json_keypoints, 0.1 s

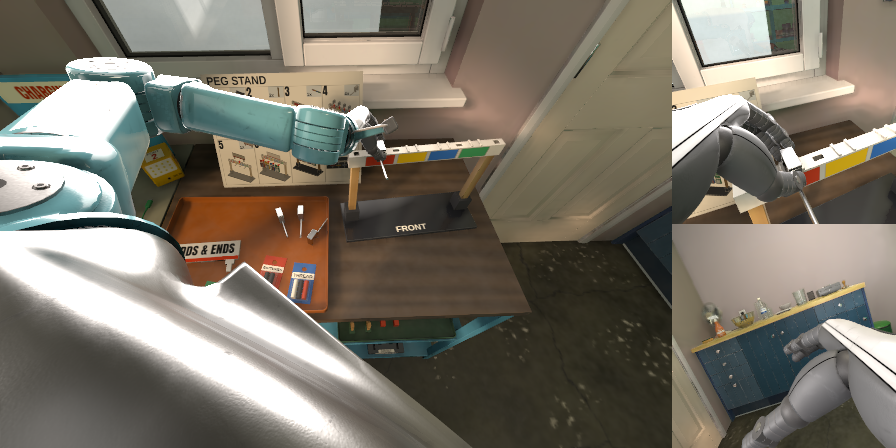R 232 -493 100, 93 16 -34, 25 -93 25, 96, tips 15 -12 123, 21 106 124, 4 106 125. L 510 244 245, 50 -35 -79, -71 -69 -14, 25, tips 14 -26 124, 21 -66 125, 4 -65 125. Base. Head 38 55. Camera 108 44 603, 45 35 -82, 62 -79 0
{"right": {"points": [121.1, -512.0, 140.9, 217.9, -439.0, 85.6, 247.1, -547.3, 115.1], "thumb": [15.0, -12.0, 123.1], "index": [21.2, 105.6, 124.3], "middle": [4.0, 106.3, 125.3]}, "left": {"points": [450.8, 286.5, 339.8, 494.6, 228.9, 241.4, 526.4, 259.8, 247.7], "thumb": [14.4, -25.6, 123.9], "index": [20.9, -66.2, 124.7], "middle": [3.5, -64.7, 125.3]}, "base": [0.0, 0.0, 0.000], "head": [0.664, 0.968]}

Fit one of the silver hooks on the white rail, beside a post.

{"right": {"points": [120.9, -512.0, 140.9, 217.7, -438.9, 85.7, 246.8, -547.3, 115.2]}, "left": {"points": [450.8, 286.6, 333.8, 499.9, 234.1, 236.5, 521.1, 254.6, 240.7], "thumb": [15.6, -39.7, 120.1], "index": [20.4, -59.4, 123.1], "middle": [4.0, -59.0, 123.2]}, "head": [0.662, 0.967]}
